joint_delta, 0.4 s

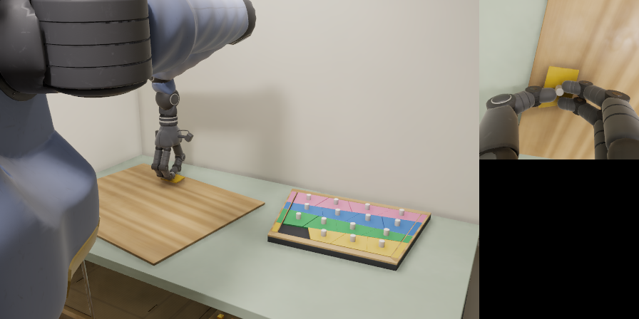R joints 92 15 -119 64 -66 16 -19, 933 -114 24, -4 1 -100, -94 34 4, 4, tips 0 -15 158, 15 13 160, -15 8 158. Torso joints 764. Base. Camera -516 -470 600, 94 8 -33, 8 -100 0

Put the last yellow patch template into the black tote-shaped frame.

R512579547602465450684496t500502499i500496499m500500501 B500500500
